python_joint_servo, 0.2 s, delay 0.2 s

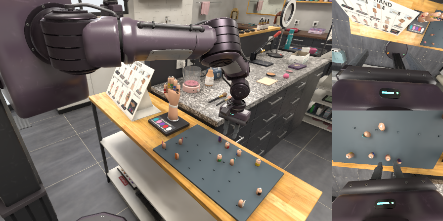R joints 89 32 -125 55 -60 19 -68, 595 -334 929, -1 0 -100, -10 99 0, 30. L joints 154 40 -136 109 -79 43 143, 443 244 1278, 0 0 -100, 0 -100 0, 110. Torso joints 859. Base. Camera -78 -618 1437, 61 61 -51, 71 -71 1
right.servo_j([1.552, 0.556, -2.181, 0.953, -1.039, 0.329, -1.181])
right.gripper.move(0.030)
left.servo_j([2.691, 0.699, -2.371, 1.895, -1.386, 0.748, 2.497])
left.gripper.move(0.110)
torso.move(0.859)
base.move(0.000, 0.000, 0.000)

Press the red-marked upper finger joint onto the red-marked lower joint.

right.servo_j([1.537, 0.553, -2.181, 0.944, -1.022, 0.326, -1.182])
